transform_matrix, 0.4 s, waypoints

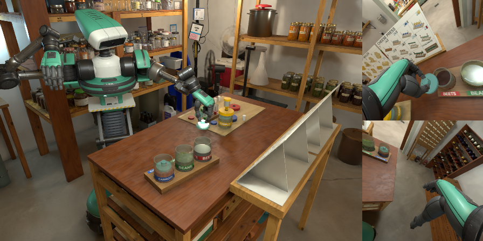R 375 -210 359, 0 0 -100, 100 0 0, 96, tips 15 -12 123, 21 106 124, 4 106 125, -13 107 122, -28 104 102. L 611 375 201, 0 -1 -100, -74 -67 1, 8, tips 17 -30 124, 16 -61 125, 7 -45 63, -10 -43 56, -22 -42 51. Base. Camera 1502 -30 686, -85 28 -45, 32 95 0
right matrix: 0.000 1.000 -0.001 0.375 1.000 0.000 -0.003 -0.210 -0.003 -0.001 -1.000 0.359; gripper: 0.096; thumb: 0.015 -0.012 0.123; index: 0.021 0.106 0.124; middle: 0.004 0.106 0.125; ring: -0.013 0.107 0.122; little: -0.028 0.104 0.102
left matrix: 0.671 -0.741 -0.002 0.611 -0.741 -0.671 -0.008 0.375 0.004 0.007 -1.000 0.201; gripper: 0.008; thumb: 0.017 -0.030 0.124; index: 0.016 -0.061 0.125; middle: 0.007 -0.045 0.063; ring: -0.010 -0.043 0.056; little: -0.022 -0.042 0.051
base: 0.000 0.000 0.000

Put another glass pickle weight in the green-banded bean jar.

right matrix: 0.000 1.000 -0.002 0.375 1.000 0.000 -0.002 -0.211 -0.002 -0.002 -1.000 0.359
left matrix: 0.650 -0.760 0.000 0.692 -0.760 -0.650 -0.012 0.259 0.009 0.008 -1.000 0.166; gripper: 0.000; thumb: 0.017 -0.047 0.119; index: 0.018 -0.046 0.120; ring: -0.011 -0.043 0.056
base: 0.000 0.000 0.001
